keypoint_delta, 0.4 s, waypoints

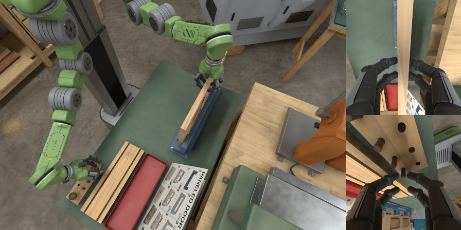R -364 918 145, 41 87 29, -57 0 82, 17, tips 18 -17 146, 18 16 146, -18 17 147, -18 -17 146. L 159 658 456, 4 100 -2, 88 -4 -47, 20, tips 19 17 145, 18 -19 146, -18 -19 146, -18 17 146. Base. Camera 972, 1 91 42, 100 -1 0

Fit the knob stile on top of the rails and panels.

R500503500496500506505501494t500505500i500496500m500495500r500504500 L500477500511499495486500508t500507500i500494500m500494500r500507500 B500500500
